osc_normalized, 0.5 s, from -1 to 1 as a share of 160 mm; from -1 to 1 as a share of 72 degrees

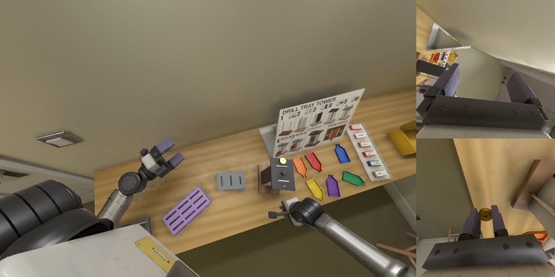R 388 -268 78, 0 0 -100, 61 79 0, 25. L 293 236 317, 96 -26 4, 3 27 96, 94. Base. Camera 208 33 868, 32 22 -92, 56 -83 0

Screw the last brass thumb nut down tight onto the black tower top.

[0.103, 0.143, 0.621, -0.002, 0.002, 0.384, 1.00, 0.000, 0.000, 0.000, 0.000, 0.000, 0.000, -1.00, 0.000, 0.000, 0.000]
